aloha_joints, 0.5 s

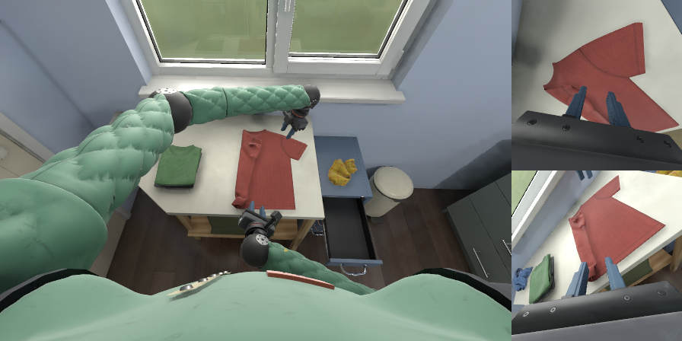R joints -3 27 -62 127 -43 -78 99, 443 -6 894, 84 -1 -55, -30 -85 -43, 31. L joints 67 3 -95 65 64 -90 4, 805 -140 890, 1 28 -96, -89 -43 -13, 37. Torso joints 893. Base. Head 0 57. Camera 131 -3 1638, 53 0 -85, 0 -100 0
[1.173, 0.044, -1.650, 1.141, 1.115, -1.577, 0.069, 0.34, -0.058, 0.463, -1.077, 2.219, -0.749, -1.363, 1.719, 0.28, 0.893, 0.000, 0.000, 0.000, -0.002, 1.001]

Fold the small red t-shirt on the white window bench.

[1.143, 0.035, -1.600, 1.132, 1.123, -1.523, 0.292, 0.31, 0.047, 0.450, -1.010, 2.265, -0.300, -1.543, 1.437, 0.28, 0.892, 0.000, 0.000, 0.000, 0.000, 1.000]
